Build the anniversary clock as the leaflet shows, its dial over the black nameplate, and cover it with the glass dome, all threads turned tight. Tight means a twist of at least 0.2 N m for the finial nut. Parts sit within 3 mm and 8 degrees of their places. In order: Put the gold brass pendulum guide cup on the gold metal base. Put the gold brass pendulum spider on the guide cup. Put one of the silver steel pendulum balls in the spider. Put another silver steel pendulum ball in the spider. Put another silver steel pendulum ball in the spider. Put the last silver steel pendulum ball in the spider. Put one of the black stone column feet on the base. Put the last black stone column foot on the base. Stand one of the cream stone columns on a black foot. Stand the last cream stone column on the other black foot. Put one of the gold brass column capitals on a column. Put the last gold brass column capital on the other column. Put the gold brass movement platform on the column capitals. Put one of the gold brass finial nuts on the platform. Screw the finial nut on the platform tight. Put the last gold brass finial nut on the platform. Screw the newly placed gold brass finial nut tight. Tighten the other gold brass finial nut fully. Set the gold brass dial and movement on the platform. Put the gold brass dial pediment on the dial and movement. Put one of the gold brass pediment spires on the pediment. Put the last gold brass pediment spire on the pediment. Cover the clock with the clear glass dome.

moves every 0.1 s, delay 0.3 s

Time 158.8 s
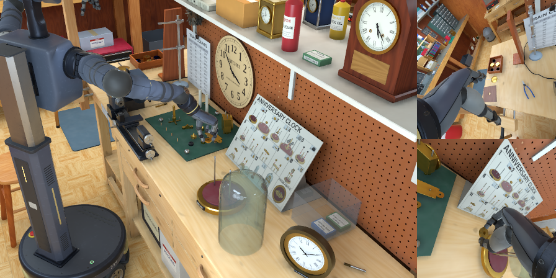C533 R503744620504599483598500521013t515528624i516567625m506545563r490543556l478542551e424659575 L355668798500600500452500412096t515512623i521394624m504394625r487393622l472396602e270656778

R510489471500490499500e496485504
R509488468500490499500e488507492
R508488465500489499500e482530482
R506489465500488500500
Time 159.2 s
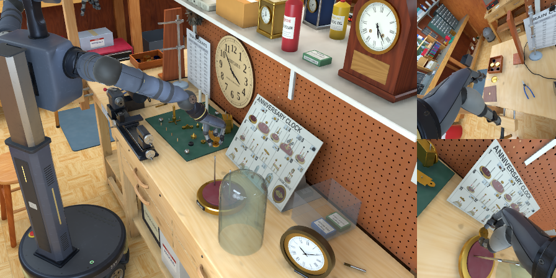C533 R508738606507599484593499537013t515528624i516567626m506545563r490543556l478542551e420650576 L355668798500600500452500412096t515512623i521394624m504394625r487393622l472396602e270656778

R504491467500489500500
R503491469500489500500
R502493475500491500500
R501497481500493500500t501514496i501485496
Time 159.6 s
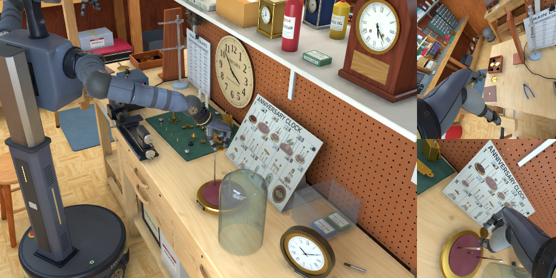C533 R511733591510598486586498552013t515528624i516567626m506545563r490543556l478542551e414660571 L355668797500600500452500412096t515512623i521394624m504394625r487393622l472396602e270656778

R501509481499494500500t501510497i501489497
R501523479499494500500t500507498i500493498
R501537483500495500500
R501547490500497500500m500500501r500499501l500500501
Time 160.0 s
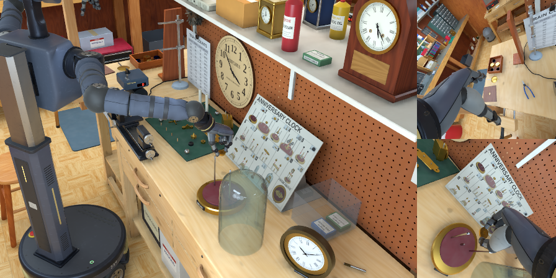C533 R512732581512599488578498562013t515528624i515567625m506545563r490543556l478542551e411671568 L355668798500600500452500412096t515512623i521394624m504394625r487393622l472396602e270656778

R500546496t501508498i502492498
R500539499t501510498i502490498
R500530500t501512497i502488497r500500499l501500500
R499522500t501513497i501487497m500500499r500501499
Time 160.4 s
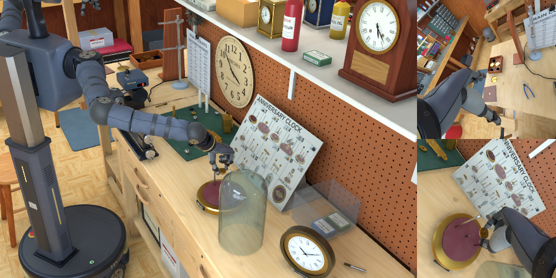C533 R513749574513599489574498567013t515528624i515568625m506545563r490543557l478542551e414683569 L355668797500600500452500412096t515512623i521394624m504394625r487393622l472396602e270656778

R499512500t501512497i501488497
Rt501507499i501493499l500500499
hold
R500499500t500507498m500500501l500499500
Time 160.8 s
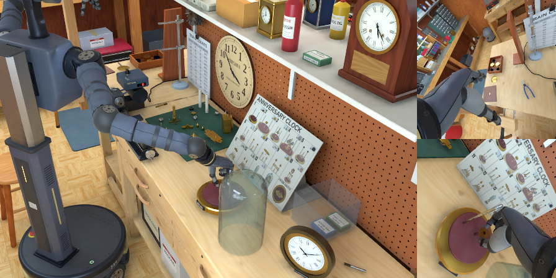C533 R513762574513598488574498567013t515528624i515567625m506545563r490543556l478542551e415692570 L355668798500600500452500412096t515512623i521394624m504394625r487393622l472396602e270656778

Ri501492498r500499501
R500501501
R500502502
R500502502
R500502501
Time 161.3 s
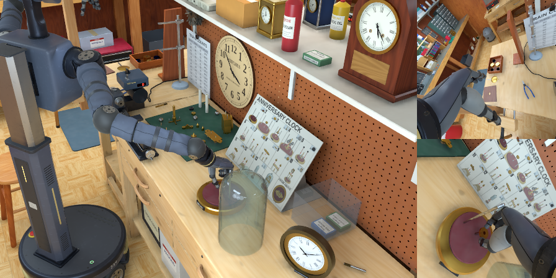C533 R513762574513598488574498567013t515528624i515568626m506545564r490543556l478541551e416692571 L355668798500600500452500412096t515512623i521394624m504394625r487393622l472396602e270656778

R500502500
R500502500
R500503500
R500503500
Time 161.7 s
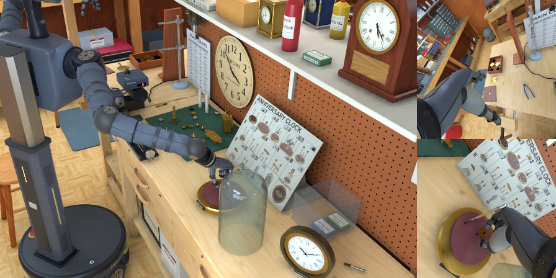C533 R513763575513598488574498567014t515527624i515567625m506545564r490542557l478541551e416693571 L355668798500600500452500412096t515512623i521394624m504394625r487393622l472396602e270656778

hold
hold
R500503500
R500507500e503501501
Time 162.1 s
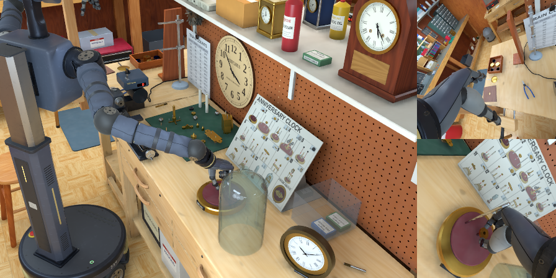C533 R513764575513598488574498567014t515527624i515567625m506545564r490542557l478541551e416694571 L355668798500600500452500412096t515512623i521394624m504394625r487393622l472396602e270656778

R500509500
R500509500
R500508500
R499508500
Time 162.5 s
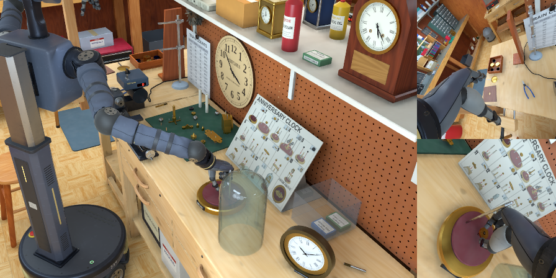C533 R513766575513598488574498567014t515527624i515567625m506545564r490542557l478541551e417694571 L355668798500600500452500412096t515512623i521394624m504394625r487393622l472396602e270656778

hold
R500501500
Rt502508499l501500501
Rt502509498i501492498
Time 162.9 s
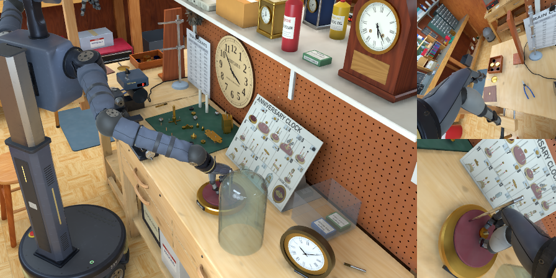C533 R513770575513598488574498567014t515527624i515567625m506545564r490542557l478541551e417696572 L355668798500600500452500412096t515512623i521394624m504394625r487393622l472396602e270656778

Rt502507499i501493499
Rt500502500i500498500l500500499
Rt500499500i500501500
Rt500497500i500502500
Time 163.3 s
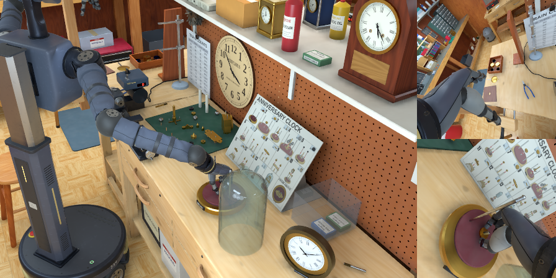C533 R513770575513598488575498567014t515527624i515567625m506545564r490542557l478541552e417696572 L355668798500600500452500412096t515512623i521394624m504394625r487393622l472396602e270656778

Rt500496500i500503500
Rt500495500i500504500
Rt500493500i500505499m500499505r500499504l501498502
Rt501493500i500505499m500499507l500499505
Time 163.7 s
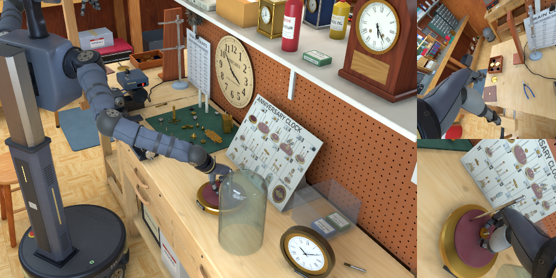C533 R513770575513598488575498567015t514526624i515569626m506545564r490542557l478541551e417696572 L355668798500600500452500412096t515512623i521394624m504394625r487393622l472396602e270656778

Rt501494501i500502500m500499507
Rt502495500m500500505r500500502l500500503
Rm500500504r500500502l501500502
Rt502497500i500499500
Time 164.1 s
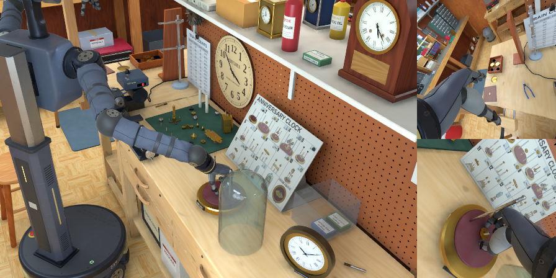C533 R513770575513598488574498567023t514521624i515574625m506544568r490541560l479539553e417696572 L355668798500600500452500412096t515512623i521394624m504394625r487393622l472396602e270656778

Rr500500502l500500502
Rt501499501r500500502l500500502
R500500500r500500502
R500495499l501500502
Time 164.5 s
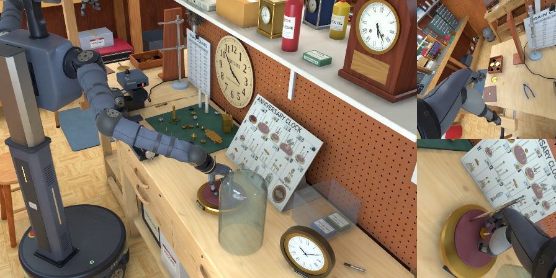C533 R513770575513598488574498567026t515518624i515574625m506543574r490541563l479539557e417696572 L355668798500600500452500412096t515512623i521394624m504394625r487393622l472396602e270656778

R500488499t501500501r500499501
R500481500t500502500r500499501
R499477500
R499478501t499502499
R500483500
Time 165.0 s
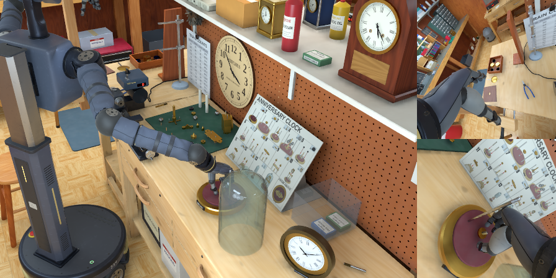C533 R513767575513598488575498567027t516517625i515574625m506543574r490541565l479539559e417695572 L355668798500600500452500412096t515512623i521394624m504394625r487393622l472396602e270656778

R501491500
R501497500
hold
hold
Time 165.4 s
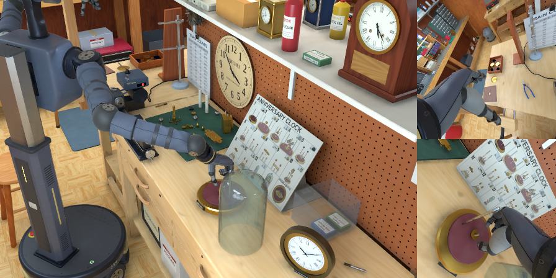C533 R513758575513598488575498567024t515520624i515574625m506543574r490540566l479539560e415690570 L355668798500600500452500412096t515512623i521394624m504394625r487393622l472396602e270656778

hold
Rt500497501i501504501m500500504
Rt500487502i501515502m499505523
Rt500477501i504521501m498528544
Rt500475499i507526498m498552545
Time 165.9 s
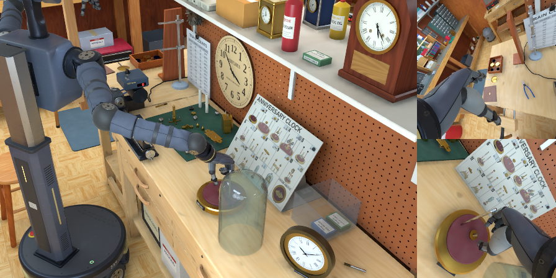C533 R513758575513598488575498567024t515520624i515574625m506543574r490540566l479539560e415689570 L355668798500600500452500412096t515512623i521394624m504394625r487393622l472396602e270656778

Rt500480497i506518497m500556528
Ri505510497m503533508
Rm502518500
hold
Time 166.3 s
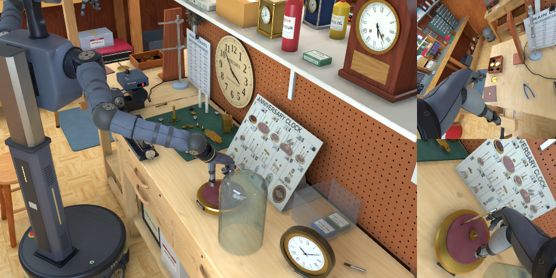C533 R513758575513598488574498567088t515493624i521603625m504589625r490540566l479539560e415689570 L355668798500600500452500412096t515512623i521394624m504394625r487393622l472396602e270656778

R499499500t500502501i500499501m500503500
R499492500t500502501i500498501
R500483500
R500474501
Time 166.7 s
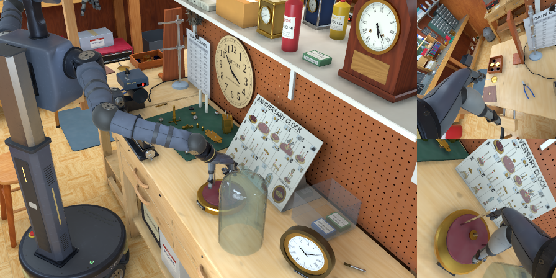C533 R513758575513598488574498567096t515488623i524606624m506606626r490540566l479539560e415689570 L355668798500600500452500412096t515512623i521394624m504394625r487393622l472396602e270656778

R500466502t500505501i500494501m500497500
R500457505t500514501i500486501m500489500e497474497
R500454511i500487500e497470498 Le499500500
R500463519t500510500i500490500m500489500
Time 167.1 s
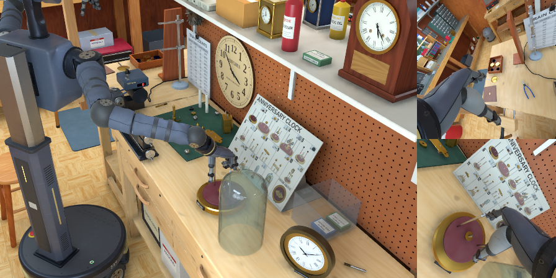C533 R513749575513598488575498567096t515491624i524603625m506604626r490540566l479539560e414685569 L355668798500600500452500412096t515512623i521394624m504394625r487393622l472396602e270656778

R500476524501500501500t500508499i500491499m500489499
R501488522t500510500i500489500m500488500
R501498519t500511500i500489500m500488500
R500502527501501500500t500511500i500488500m500488500
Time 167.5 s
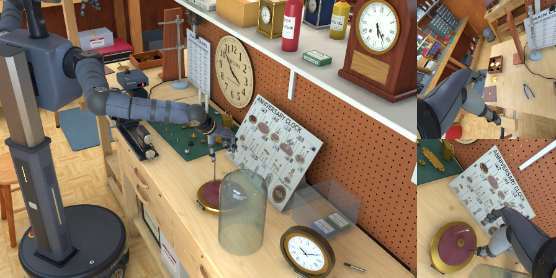C533 R513731581513598488575498567070t515505625i523588626m506592626r490540566l479539560e413674568 L354668798500600500452500412096t515512623i521394624m504394625r487393622l472396602e270656778

R499503537502501500500t500509500i500488500m500488500
R497503546502501501500t500509500i500493500m500488500
R496504551t500509500i500495500m500495500
R494505553501501501500t500504500i500497500m500495500
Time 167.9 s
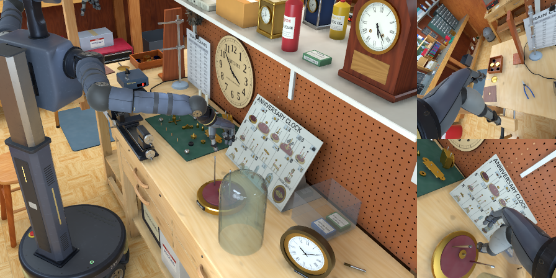C533 R513730595512599490575498566039t515519625i523572625m506574625r490540566l479539560e414669569 L355668797500600500452500412096t515512623i521394624m504394625r487393622l472396602e270656778

R492505552502501501500i500499500m500499500
R491505552t500504499i500497499m500496499l500500499e517476514
R489505552502501500500t500501500i500499500m500499500l500499500
R487505552502501501500t500505498i500497499m500498499l500500499
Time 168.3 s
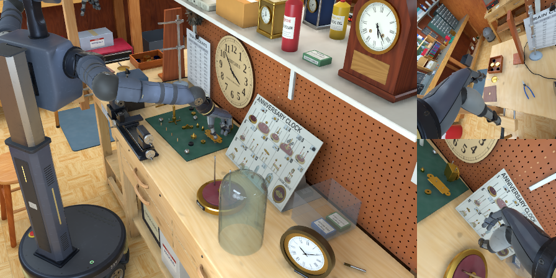C533 R511732618510599492576498565026t515525625i523567626m506567625r490540566l479539560e420660573 L355668798500600500452500412096t515512623i521394624m504394625r487393622l472396602e270656778

R485505551502501501500t501509498i500496499m500497499r500500497l500500498
R484505550502502501500t500500501i500501500m501500500r500500501l500501500e518502511
R482506549503502501500t500497501i500502501m500501501r500500501l500500501e517514506
R481506548m500502501e518519506
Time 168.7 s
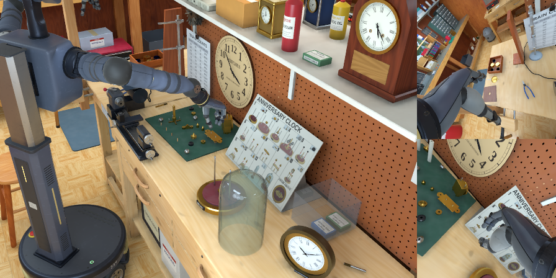C533 R505735641509599493577497564019t515531623i523564625m506565624r490540565l479539559e429651581 L355668798500600500452500412096t515512623i521394624m504394625r487393622l472396602e270656778

R479506548502501501500
R477505548502501501500
R476506547502501501500
R474506546502501501500
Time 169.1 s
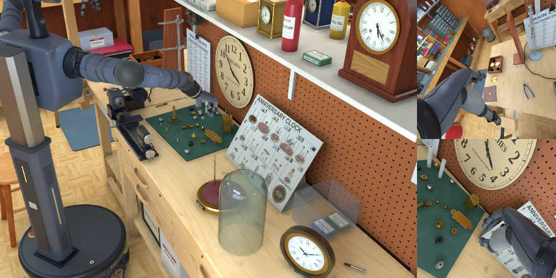C533 R497737660508600496578496563022t515528624i523566626m506566625r490540566l478539560e435656583 L355668797500600500452500412096t515512623i521394624m504394625r487393622l472396602e270655778

R473506545
R472507544501501501500
R470507543502501501500
R469507543502501501500
